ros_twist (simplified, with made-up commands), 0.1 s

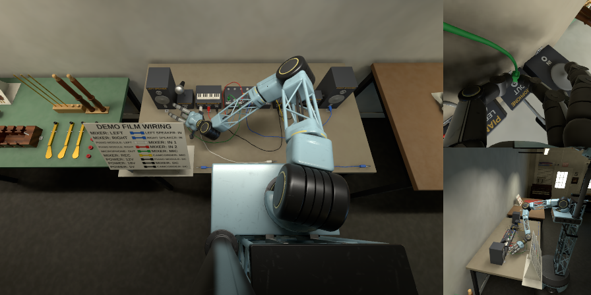R 622 418 42, 64 56 -52, -6 71 70, 8, tips 0 -20 176, 30 94 177, 0 11 178, -30 94 176. Base. Head 0 69. Camera -4 204 1105, 36 0 -93, 0 -100 0

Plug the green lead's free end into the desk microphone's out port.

twist: {linear: {x: 0.021, y: 0.000, z: 0.004}, angular: {x: 0.00, y: 0.00, z: 0.00}}
gripper: {position: 0.000}
thumb: {thumb_x: 0.000, thumb_y: 0.000, thumb_z: 0.000}
index: {index_x: 0.000, index_y: 0.000, index_z: 0.000}
middle: {middle_x: 0.000, middle_y: 0.000, middle_z: 0.000}
ring: {ring_x: 0.000, ring_y: 0.000, ring_z: 0.000}
cmd_vel: {linear: {x: 0.000, y: 0.000}, angular: {z: 0.00}}
head: {pan: 0.00, tilt: 0.00}
